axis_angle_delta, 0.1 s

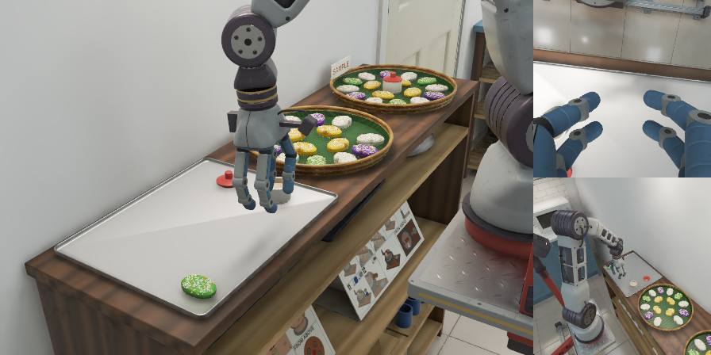R 611 224 79, -8 -2 -100, -14 99 -1, 45, tips 18 -30 147, 18 31 147, -18 31 146, -18 -30 146. Camera 139 914 544, 50 -73 -46, -83 -56 -3

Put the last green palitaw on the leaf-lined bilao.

position: -0.4 5.7 0.0; rotation: 0.16 0.56 -0.82 4.1; thumb: 0.0 0.0 0.0; index: 0.0 0.0 0.0; middle: 0.0 0.0 0.0; ring: 0.0 0.0 0.0
